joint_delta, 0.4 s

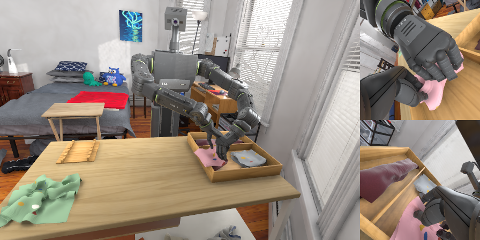R joints 79 6 -101 64 107 -42 -44, 547 108 75, 8 0 -100, 0 100 0, 0, tips 14 35 103, 18 48 105, 1 47 105, -11 44 103, -23 44 93. L joints 73 24 -83 50 112 -62 -78, 630 110 78, 11 0 -99, 0 100 1, 0, tips 14 -30 104, 18 -42 106, 4 -41 107, -10 -39 102, -23 -40 92. Torso joints 735. Base. Camera 1226 -272 499, -89 27 -37, 25 96 8

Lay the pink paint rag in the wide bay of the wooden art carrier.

R478455504444495504488499t505534478i498478489m503488495r500498499l501499500 L483508511473504493459500t504460475i496525486m501515491r500500500l500500500 B500500500
